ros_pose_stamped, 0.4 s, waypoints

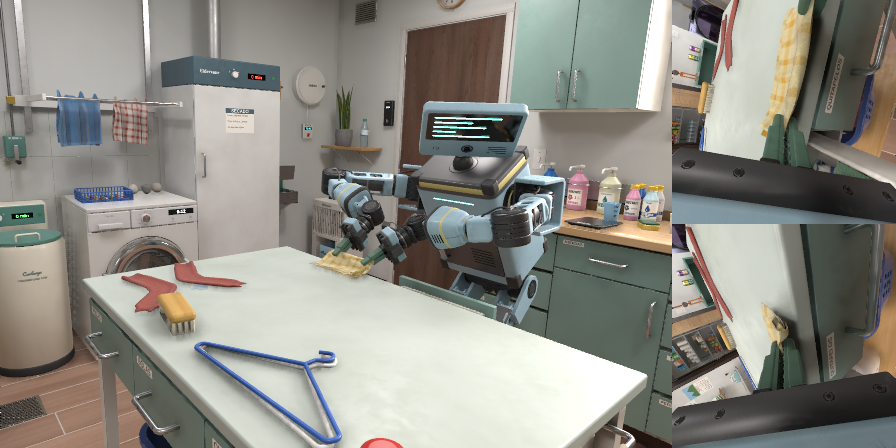R 561 -165 889, 81 5 -58, -58 -1 -82, 3. L 561 -27 890, 78 -33 -53, -56 1 -83, 4. Base. Camera 1576 1003 1300, -64 -74 -20, -76 65 3
right_pose: {position: {x: 0.5611, y: -0.1651, z: 0.8889}, orientation: {x: -0.638, y: 0.618, z: -0.310, w: 0.339}}
right_gripper: {position: 0.0031}
left_pose: {position: {x: 0.5615, y: -0.0272, z: 0.8900}, orientation: {x: -0.558, y: 0.675, z: -0.430, w: 0.220}}
left_gripper: {position: 0.0036}
base: {forward: 0.0000, left: 0.0000, turn_left: 0.000}

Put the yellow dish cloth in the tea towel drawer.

right_pose: {position: {x: 0.5511, y: -0.1249, z: 0.9633}, orientation: {x: -0.665, y: 0.648, z: -0.246, w: 0.279}}
right_gripper: {position: 0.0000}
left_pose: {position: {x: 0.5532, y: 0.0127, z: 0.9643}, orientation: {x: -0.599, y: 0.693, z: -0.370, w: 0.154}}
left_gripper: {position: 0.0051}
